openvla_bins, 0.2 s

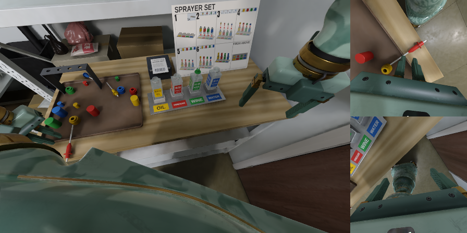R 243 -25 311, 0 51 86, 95 27 -16, 110. L -420 75 402, 19 49 85, -60 75 -29, 18. Base. Head 18 60. Camera 458, 0 -50 -87

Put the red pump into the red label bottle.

128 128 128 128 128 128 255 128 130 127 135 169 181 64 128 128 128 128 128
